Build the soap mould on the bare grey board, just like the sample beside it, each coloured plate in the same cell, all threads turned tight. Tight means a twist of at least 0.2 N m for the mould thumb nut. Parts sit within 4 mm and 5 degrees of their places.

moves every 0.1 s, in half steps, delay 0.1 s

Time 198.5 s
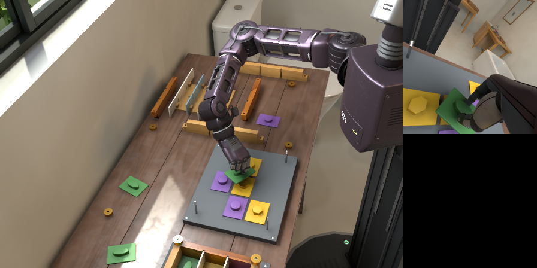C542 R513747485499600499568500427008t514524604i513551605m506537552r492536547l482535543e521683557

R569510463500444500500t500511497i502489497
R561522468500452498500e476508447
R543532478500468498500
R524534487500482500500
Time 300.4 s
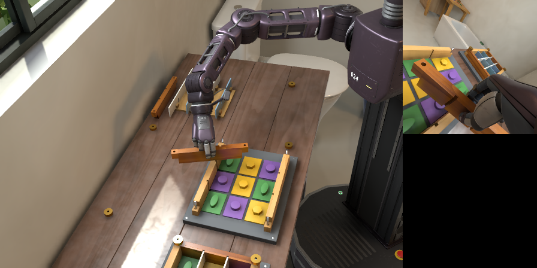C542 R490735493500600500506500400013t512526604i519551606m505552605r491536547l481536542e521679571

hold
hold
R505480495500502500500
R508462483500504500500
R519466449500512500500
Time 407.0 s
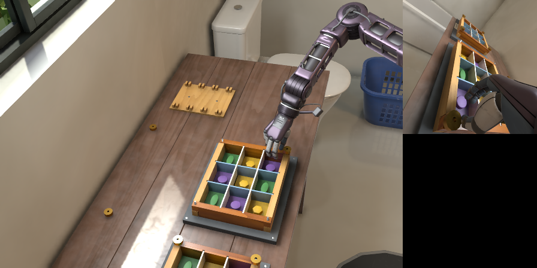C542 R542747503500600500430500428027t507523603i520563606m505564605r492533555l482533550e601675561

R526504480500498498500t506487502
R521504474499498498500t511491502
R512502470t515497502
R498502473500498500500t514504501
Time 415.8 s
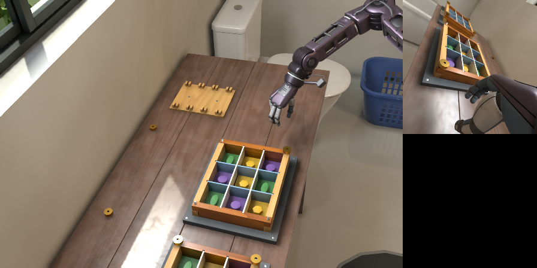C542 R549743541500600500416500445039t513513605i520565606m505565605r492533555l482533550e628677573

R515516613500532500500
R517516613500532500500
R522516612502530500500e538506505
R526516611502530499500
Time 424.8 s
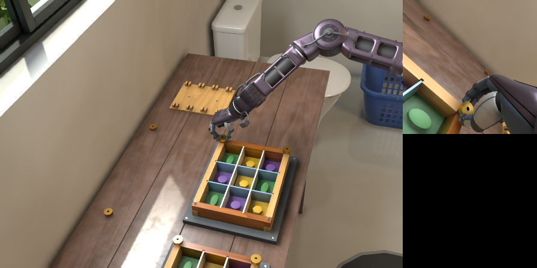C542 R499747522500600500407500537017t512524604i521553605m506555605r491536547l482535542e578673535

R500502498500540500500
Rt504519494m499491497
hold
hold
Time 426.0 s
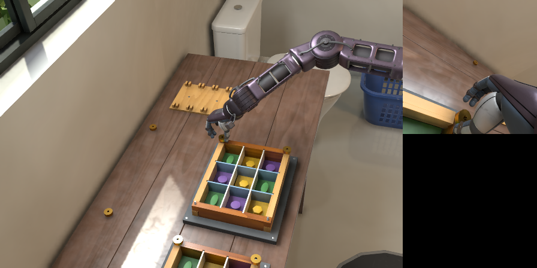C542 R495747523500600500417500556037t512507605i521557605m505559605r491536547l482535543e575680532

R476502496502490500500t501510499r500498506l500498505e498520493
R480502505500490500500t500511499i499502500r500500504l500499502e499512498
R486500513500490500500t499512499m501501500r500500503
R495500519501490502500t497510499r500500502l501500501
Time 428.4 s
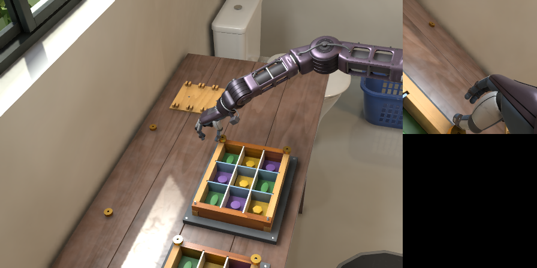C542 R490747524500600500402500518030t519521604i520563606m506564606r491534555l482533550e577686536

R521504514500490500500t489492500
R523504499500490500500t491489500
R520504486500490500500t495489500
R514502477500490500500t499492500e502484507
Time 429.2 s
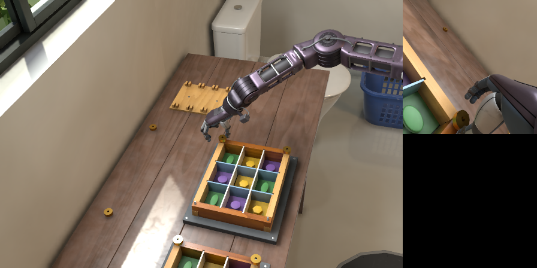C542 R495747521500600500400500506045t504506604i520563606m506564606r491534555l482533550e580684540

R485500478500490500500t511509501
R480500489500490500500t510514501
R481502502500490500500t506516500
R486502515500492500500t501513499
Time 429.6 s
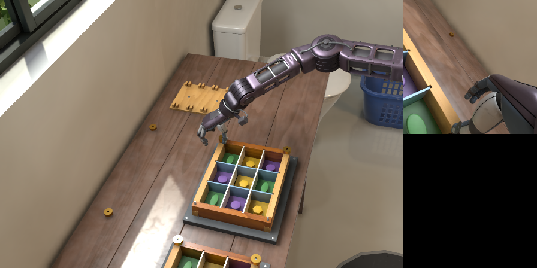C542 R492747518500600500400500498040t516511605i520563606m506564606r491534555l482533550e578686537

R493502519500492502500t499508499
R499502522502490500500t497504499
R503502521502490500500t496500500
R510502519500490500500t494496500
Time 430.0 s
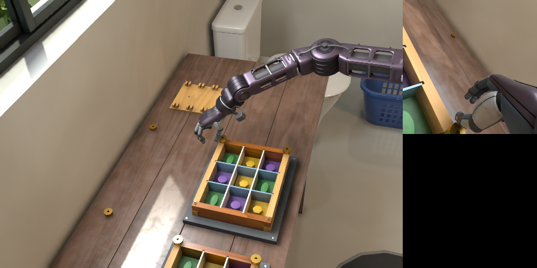C542 R490747522500600500400500492027t518523603i520563606m506564606r491534555l482533550e577689536

R515502514500490500500t493494501
R519502505500490500500t494491501
R522502493500490500500t495489501
R521504482500490500500t498487501
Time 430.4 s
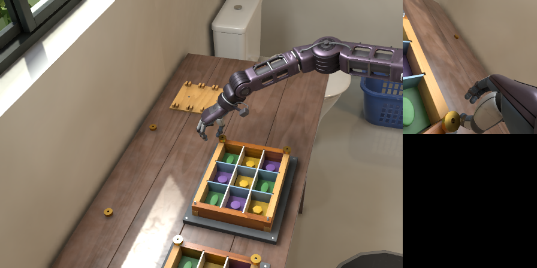C542 R492747524500600500401500486027t511524603i520563606m506564606r491534555l482533550e579689539

R517504473500490500500t501487501
R510502467500490500500t505488501
R505502464500490500500t509492501
R496502466500492500500t511498502
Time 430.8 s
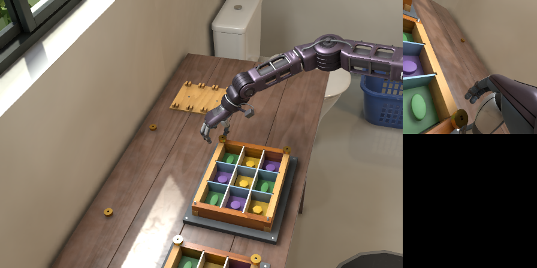C542 R495747520500600500402500478045t505505603i520563606m506564606r491534555l482533550e581689541

R491502471500492500500t512505502
R483500484500492500500t509510501
R483500496500490500500t506513500
R484500508500490500500t501510499
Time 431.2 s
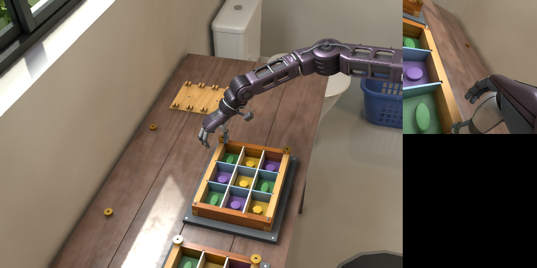C542 R493747516500600500404500473042t518508605i520563606m506564606r491534555l482533550e579690538

R488502514500490500500t498509499
R493502519500490500500t496505500
R497504522500490500500t494502500
R505504522500490500500t492499500
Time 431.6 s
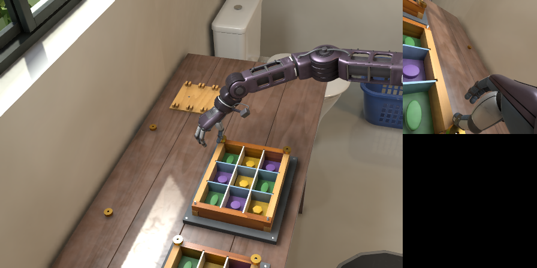C542 R490747519500600500406500465029t521522604i520563606m506564606r491534555l482533550e577693534

R512504517500490500500t490496501
R518504511502490500500t490492501
R522504501502490500500t492489501
R523504489500490500500t496487501
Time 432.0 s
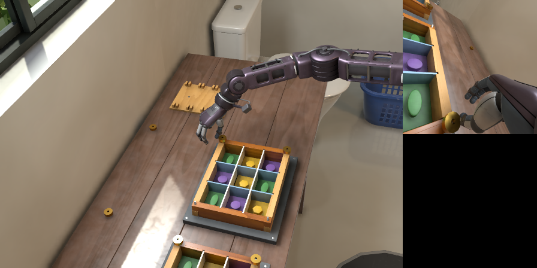C542 R493747522500600500409500459027t508524603i520563606m506564606r491534555l482533550e579694537

R521502481500490500500t500486502
R517502473500490500500t504488502
R514500466500490500500t508491501e499488506
R506502467500490500500t512497501
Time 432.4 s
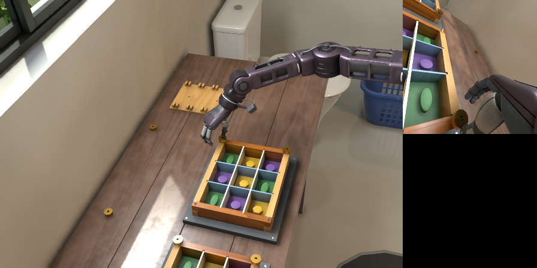C542 R495747519500600500411500454042t502509604i520563606m506564606r491534555l482533550e580694540

R499500471500492500500t513503501
R495502478498494500500t511509501
Rt507512500
Rt503512500
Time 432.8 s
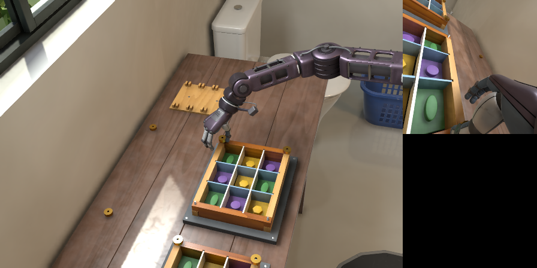C542 R495748515500600499414500449041t517510605i520563606m506564606r491534555l482533550e579694538

Rt499507500
Rt496503500
R497500497502498500500t495500500
R490500498502494500500t495500500
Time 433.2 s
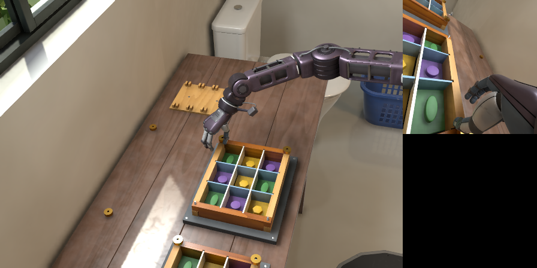C542 R495748515500600499414500449036t516515605i520563606m506564606r491534555l482533550e579694537

R484500500502492500500
R481502510500492500500t494501500
R484502517500490500500t493500499
R488504522500490500500t492499499
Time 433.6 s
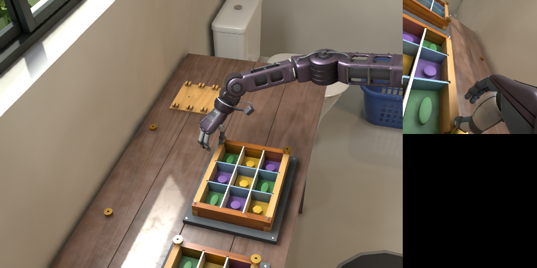C542 R492747515500600499417500444032t517519605i520563606m506564606r491534555l482533550e575695530

R496504524502490500500t491496500
R505504522502490500500t493493500
R513504515500490500500t495491501
R518502509500490500500t498492500
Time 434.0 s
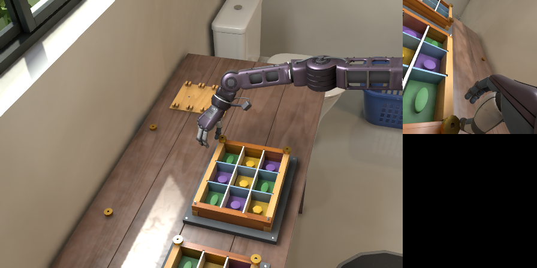C542 R492747519500600500421500439033t508518604i520563606m506564606r491534555l482533550e573696526

R521500499500490500500t501494501
R521500489500490500500t503496500
R521502489500492500500t505499500
R521502497t507500500
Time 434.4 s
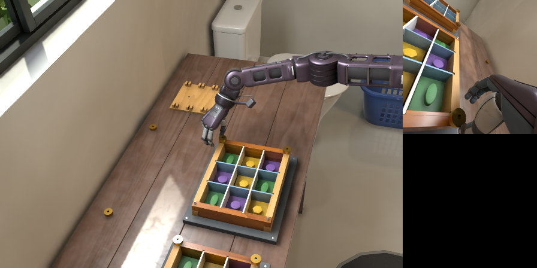C542 R495748519500600500425500434039t504511604i520563606m506564606r491534555l482533550e576696532

R523500506t510502501
R522498512t509504501
R514500512t504504501
R507502506t500503500
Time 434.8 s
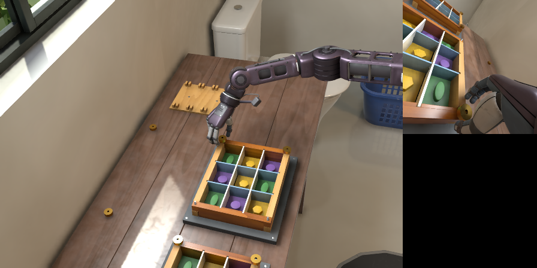C542 R499747521500600500426500433038t514513605i520563606m506564606r491534555l482533550e580696539

hold
hold
Rt499505500i500494500m500494500
R502502499
Rt499505500i500494500m500494500
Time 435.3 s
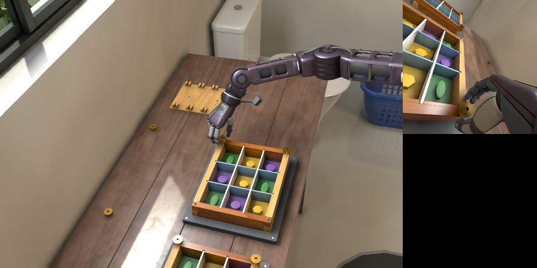C542 R500748521500600500426500433034t513516605i520562606m506563606r491534555l482533550e581696540

R502502499500502500500t500505500i500493500m500494500
R500500498500518500500t500505500i500494500m500494500
R500500498500534500500t500505500i500493500m500496500e514478526
R502500499500544500500t500505499i500496499m499497499
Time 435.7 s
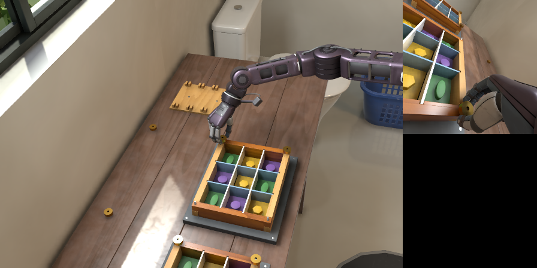C542 R500748521500600500423500436021t513521605i520555606m506556606r491534555l482533550e582696541

R502502499500548500500t502515495i499492497m499492496r500500498l501500499
R502502500500548500500t503524491i498488495m499487494l501500498
R500500500500548500500t504525490i498487495m499486493r500500498e504456509
R500500500500550500500r500500498l501500498
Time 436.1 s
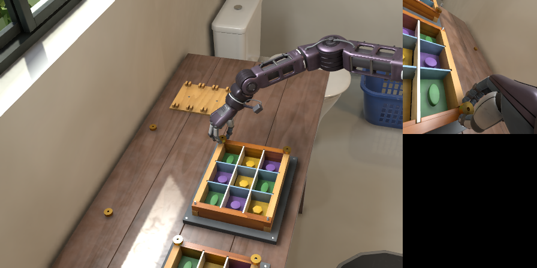C542 R500748521500600500407500463017t512524604i520552606m505555606r491534554l482533549e584691546

R500500500500552500500i497488495r500500498l501500498
R502500500500556498500r500500498
R502500500500560498500r500500498l500500498
R501500502502566500500
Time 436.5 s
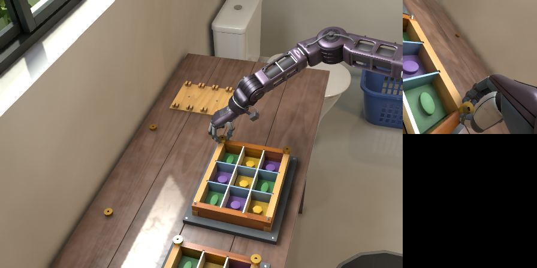C542 R500748521500600499400500497016t511525604i520552605m504555605r492534552l483533546e583685545

R501500502502572500500m500485493r500500498l500500498
R501500504502574500500
R503500505500576498500t507523491r500501498l500501499
R505500505500572498500e473496452
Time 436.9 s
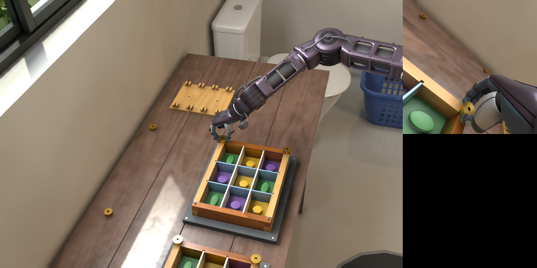C542 R499748521499600500412500547016t508525604i520551605m506556605r492534549l482533544e578684538

R505500505500564498500t510523491i498489496m499484493r500501498l500501499
R505500503502540499500
R507500504502518499500t514523491r500501499l500501499
hold
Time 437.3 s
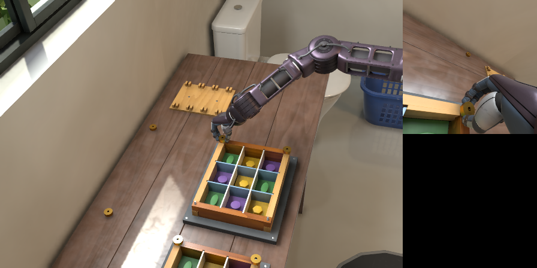C542 R499748521499600500432500573015t506526603i521550605m506556605r492535548l482534543e575684532

hold
Rt515523491i496489496m498483493
R505500503500506500500t508512497i498494498m499491497
R505500505500510500500t499500500i500499500m501500500
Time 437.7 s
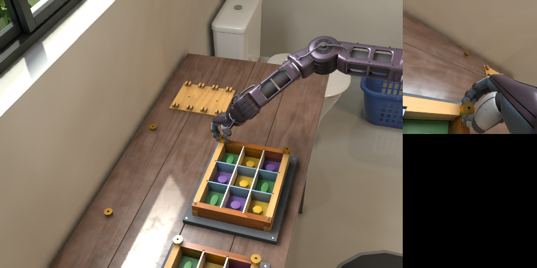C542 R499748521500600500433500574015t508526603i522551605m506556605r492536547l482535543e575684531

R505500505500492498500t499498500i500502500m501502500
R505500503500458498500t500496500i500504500m501504500
R503500503500432498500t502493500i500509500m500507500r500500501l500500501
R504500501500420500500t504494501i499509500m500504500r500499504l501498502
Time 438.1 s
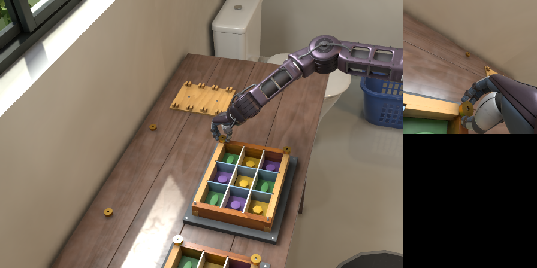C542 R500748521500600500427500568021t507523604i523554605m506558606r492536547l482535543e576684534

R502500499500424500500i497507500m499501500r500499503l500498504
R501502496500432500500t503499501i498502500r500499505l500499503e522490534
R500502498500440500500t502500500r500499504l500500502
R499500498500448502500r500499504l500501503
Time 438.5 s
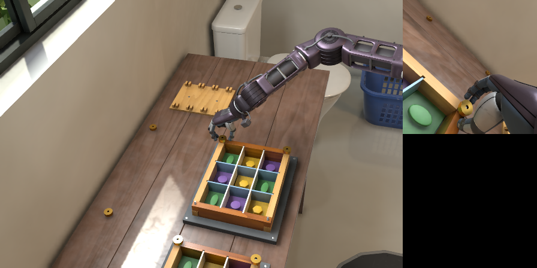C542 R500748522500600500403500523033t511517605i520563605m505562606r492535551l482533546e582684543

R500500498500454502500
R500500498500460500500t501500500l500500501
R500500498500470500500l501499502
hold
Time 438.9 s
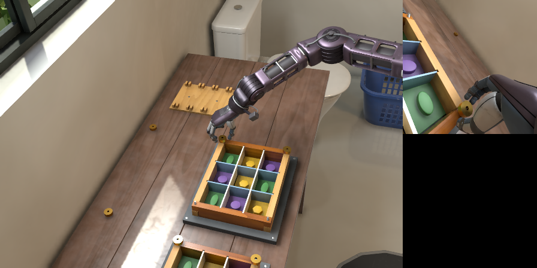C542 R500748522500600500400500491032t512517604i520562605m505562606r492534555l482534549e584685545

Rl500500501
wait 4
R503502497
hold
hold
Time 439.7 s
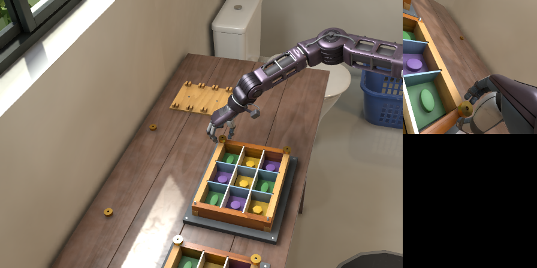C542 R500748522500600500401500484032t512517604i520562605m505562606r492534555l482533550e584686546

hold
Rt500505500i500495500m500494499
R503500497
Rt500505500i499495500m500494500
Rt500504500i499495500m500500501
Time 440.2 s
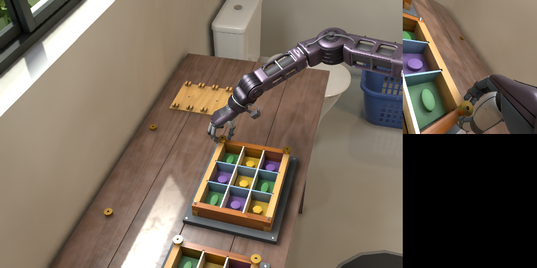C542 R500748522500600500401500484025t513520605i520558605m505558605r492534555l482533550e584686546

Rt500504500i500499500m500501500
Rt500504500m500500499
Rt500505499i500496499m500494498
Rt501514495i499490497m500489496r500500498l500500498
R501502496t503523491i498485496m499485495
Rt502521492i498487496m499488496r500500497l501500498
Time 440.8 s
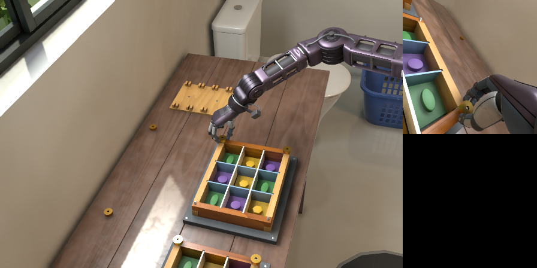C542 R500748522500600500401500484017t513525604i521555605m505555605r492534554l482533548e584686546

Rl501501498
Rr500500498
R500500498500508500500t503521492r500500498l500500498
R500500498500522500500m501488495r500500498l500500498
R500500498500534500500
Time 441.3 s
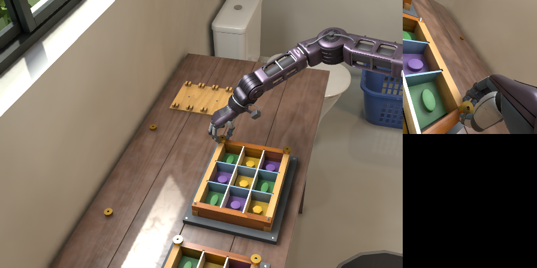C542 R500748521500600500401500487017t512525604i521554605m504555605r492534551l482534546e584686546

R500502498500542500500t505522491i497488496r500500498l500500498
R502502499500544500500t506523491
R502500499500544500500t507524490m499487495r500501498
R502500499500544498500t509524490l500501499
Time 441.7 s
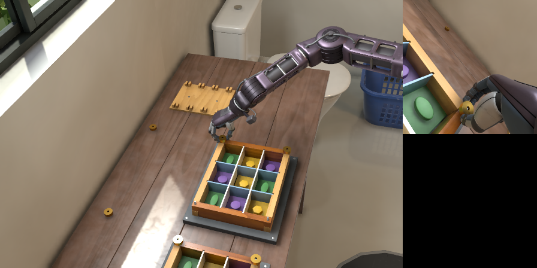C542 R500748521499600500401500515017t508526604i520554605m506556605r492533549l482534544e582684544

R502502500500546498500
R502502500500546500500
R502500499502546500500t513523491i498487496m498486494r499501499
R502500499500546500500
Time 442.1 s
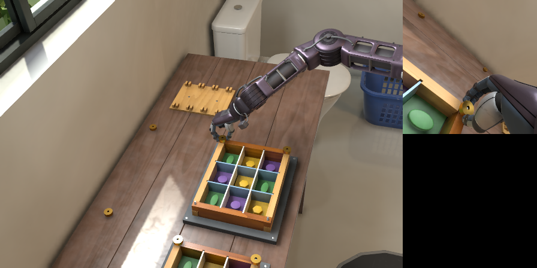C542 R500748521500600499408500540016t506526603i520554605m506556606r492534548l482535543e580684541

R502500499500546498500t516523490i497487495m498485493
R503500497500544500500t517523490m500488495r500501500
R501500496500540500500t517523490i495485494m500490496
R502502499502530499500
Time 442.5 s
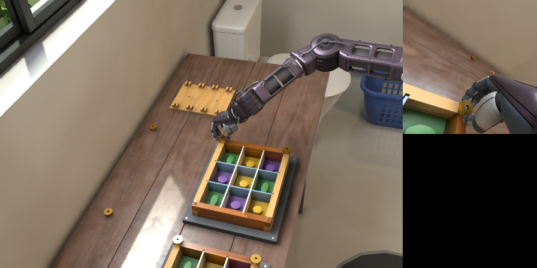C542 R500748521500600500424500565015t508526603i522554605m504554605r491535547l482535543e577685535

R502502500500516498500i496486495m500487495
Re494476490
R503502503500502500500
hold
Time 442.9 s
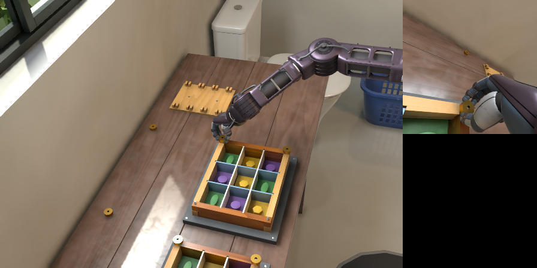C542 R500748521500600500433500575016t511526604i522554605m504556605r492536547l482535543e575685532

hold
R504502501500506500500t509518493i497489496m500489496
R504502501500504500500t503506499i499496499m500496499
R503502503500476500500t500499500i500501500m500501500
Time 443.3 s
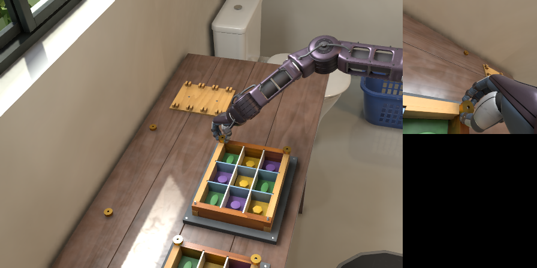C542 R500748521500600500434500575016t511526604i522554605m505556605r492536547l482535543e575683531

R501502502500442500500t500497500i499504500m500503500
R502502500500422500500t501495500i500506500m500505500
R502500499500418500500t501493500i499506500m500506500r500500501l500499501
R502500499500426500500i498505500m501503500r500498505l500498504
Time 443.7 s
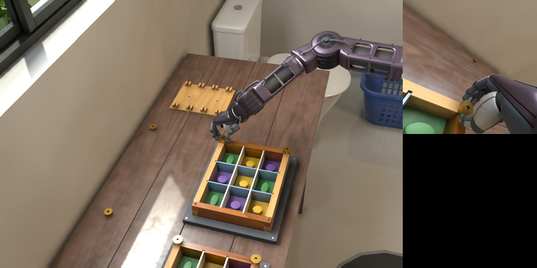C542 R500748522500600500415500553023t511523604i522558605m504559606r492536547l482535543e578683538

R501500496500436502500i498502500r500499504l500499504
R501500496500444502500m501499500
R500500498500452500500t500500501r500500502l500500501e511494515
R500500498500458500500l500500501
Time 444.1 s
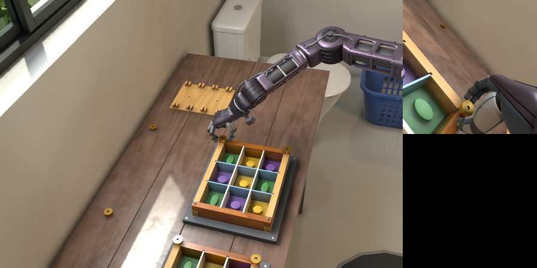C542 R500748521500600500400500509032t512517604i520562605m505562606r492535551l482534547e583684544

R500500498500464502500i500499500r500500502l500500501
R500500498500476502500r500500502l501500501
Rl501500501
hold
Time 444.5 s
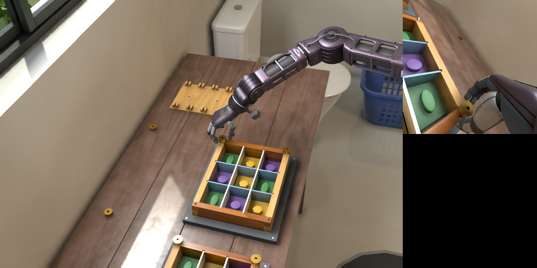C542 R500748522499600500401499485031t512517605i520561605m506561606r492534554l482534548e584686546

Rr500500501l500500501
hold
Rt500506500i500495500m500494500l500499501
hold
R500502498500500498500t500506500i500495500m500494500
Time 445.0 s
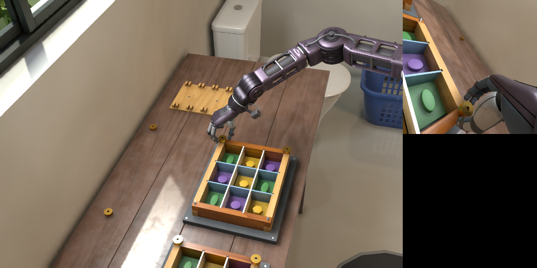C542 R500748521499600500401499484023t512521605i520557605m506558606r492534555l482533550e584686546

Rt500506499i500495500m500499499
Rt500502499i500499500m500498499
Rt501511497i499496499m499493498r500500499l500500499
Rt502520493i498492497m499489496r500500497l501500498
Ri498491497
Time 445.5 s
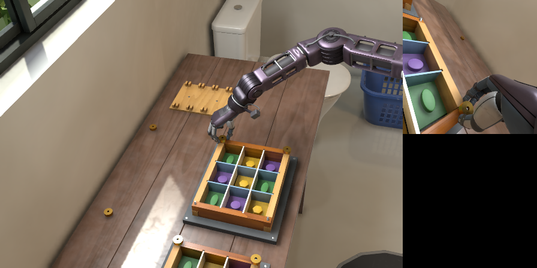C542 R500748521500600500401500484019t512524604i520555605m505556606r492534555l482533549e584686546

Rm500490496l501501498
Rr500500498l501500498
R500500498500506500500r500500498
R500500498500518500500r500500498l500500498
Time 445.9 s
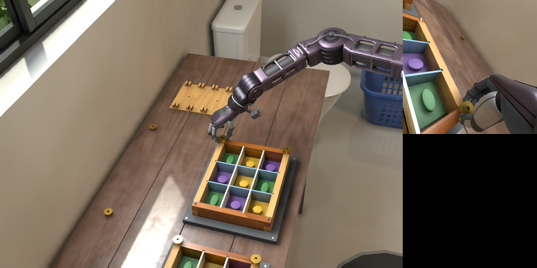C542 R500748521500600500401500484018t512525604i520555605m505556605r492534552l483533547e584686546

R500500498502526500500
R500500498502532500500r500500498l500500498
R500500498500534500500t504520493i499491497m500489496r500500498l500501498e494478490
R500500498500534500500t505522492i498490497m499488496
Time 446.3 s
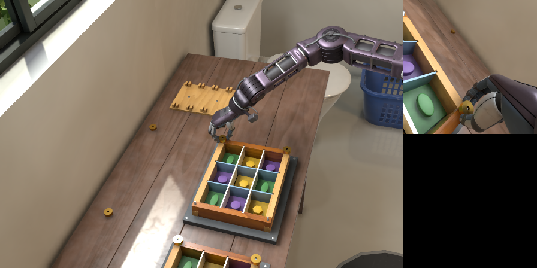C542 R500748521500600500400500502017t510525604i520555605m505556605r492534550l482533545e583684545

R500500498500534500500t507524491i498489496m499488495r500501498
R500500498500534500500t508526490i498488496m499487495l500501499
R500500498500534500500
R500500498500534500500r499501499
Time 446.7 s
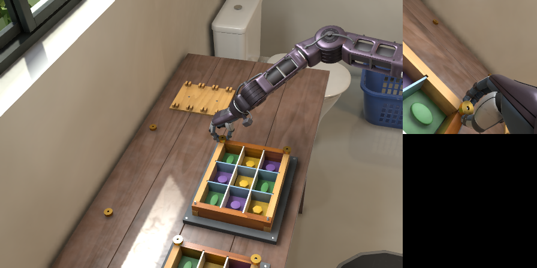C542 R500748521500600500404500528016t507526604i521553605m506555605r492535547l482535543e581682542

R502500499500536500500t511526489m499487494
R502500499502536500500e485490478
R502500499502536500500t514525490m499486494r500501500
R502500499500534500500
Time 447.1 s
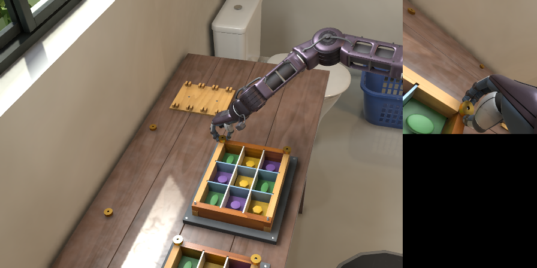C542 R500748521499600500413499549015t505526603i521553604m506556605r491536547l482535543e578682538

R502500499500534500500t516525489
R501500496500534500500
R501500496500534498500t517525489i496487495
R501500496500532498500
